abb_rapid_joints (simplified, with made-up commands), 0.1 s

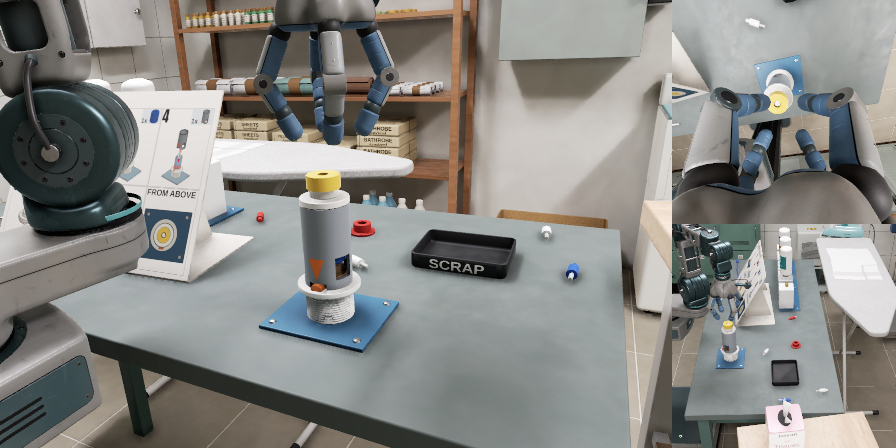R joints 11 41 -13 111 -1 82 93, 389 -236 245, 0 0 -100, -80 -59 0, 56, tips 0 -37 158, 38 0 158, 0 38 158, -38 0 158. Torso joints 575. Base. Camera -99 -521 328, 82 47 -33, 48 -87 -5
MoveAbsJ [10.6,40.7,-13.0,110.8,-0.6,82.3,92.9], v10, fine, tool0;
g_MoveTo 55.9;
Set_thumb [0.0,-37.2,157.5];
Set_index [37.6,0.0,157.7];
Set_middle [0.0,37.7,157.7];
Set_ring [-37.6,0.0,157.7];
Set_torso [574.8];
Set_base [0.0,0.0,0.0];

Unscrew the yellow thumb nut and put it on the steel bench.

MoveAbsJ [6.0,46.5,-11.8,109.9,-0.8,82.0,120.9], v300, fine, tool0;
g_MoveTo 56.1;
Set_thumb [0.0,-36.8,157.7];
Set_index [37.7,0.0,157.9];
Set_middle [0.0,37.8,157.9];
Set_ring [-37.7,0.0,157.9];
Set_base [0.1,0.0,0.0];
